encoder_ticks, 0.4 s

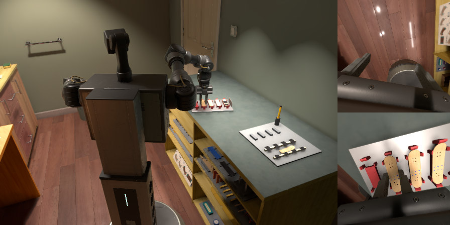R joints 105 -15 121 89 64 15 9, 567 -361 890, 0 0 -100, 13 -99 0, 25. L joints 74 36 -94 79 -74 -10 132, 550 313 734, 0 0 -100, 0 -100 0, 110. Torso joints 695. Camera -863 -307 1650, 85 11 -51, 11 -99 -4
3247,1872,3420,3062,2775,2222,2155,25,2889,2458,973,2945,1209,1934,3549,110,695

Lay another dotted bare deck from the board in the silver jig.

3242,1872,3422,3060,2772,2218,2155,36,2889,2458,973,2945,1209,1934,3549,110,695
